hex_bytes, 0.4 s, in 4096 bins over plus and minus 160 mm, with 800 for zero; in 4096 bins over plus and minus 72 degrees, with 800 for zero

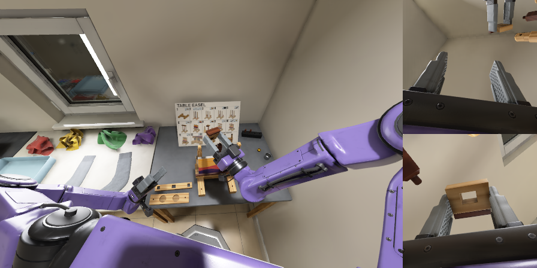R 44 396 319, -55 -15 82, -79 -23 -57, 55. L -167 486 208, 66 -69 29, 35 63 70, 66. Base. Camera 788, 0 77 64, 100 0 0

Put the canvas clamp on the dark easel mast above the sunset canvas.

79474E908A6D797AE18608008008008008008004C9800800800
